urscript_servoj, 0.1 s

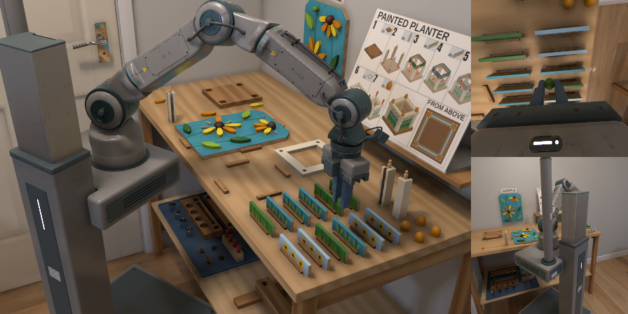R joints 69 48 -21 72 18 62 -63, 155 -621 98, 0 -1 -100, -48 -88 1, 19. Torso joints 469. Base. Camera -777 -992 739, 72 51 -48, 58 -82 -1
servoj([1.2077, 0.8351, -0.3738, 1.2650, 0.3124, 1.0874, -1.1065])
rq_move(212)
set_torso([0.469])
set_base([0.000, 0.000, 0.0000])

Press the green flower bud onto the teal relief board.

servoj([1.0858, 0.7520, -0.4019, 1.4318, 0.3164, 1.0201, -1.0338])
rq_move(255)
set_base([0.000, 0.000, 0.0003])
